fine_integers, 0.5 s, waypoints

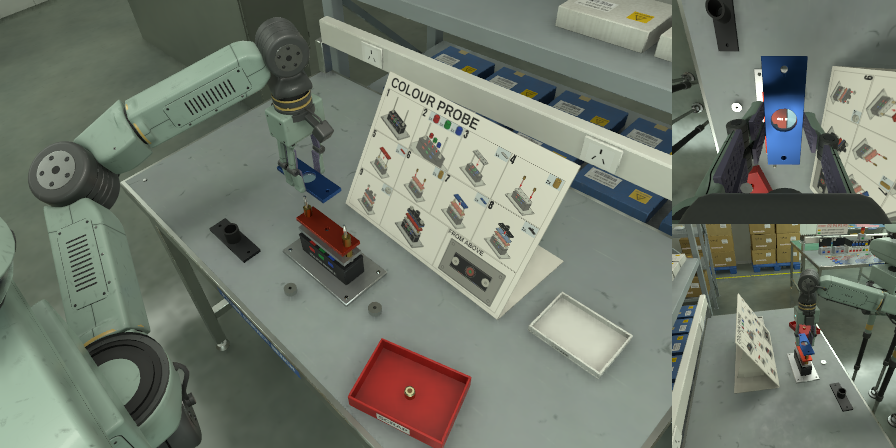R 674 212 201, 0 1 -100, 100 -2 0, 43. Base. Camera 267 -413 820, 41 56 -72, 73 -67 -11
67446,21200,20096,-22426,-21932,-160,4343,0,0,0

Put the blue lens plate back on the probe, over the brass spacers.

65755,15624,17514,-22473,-21971,-9,3776,-15,0,0
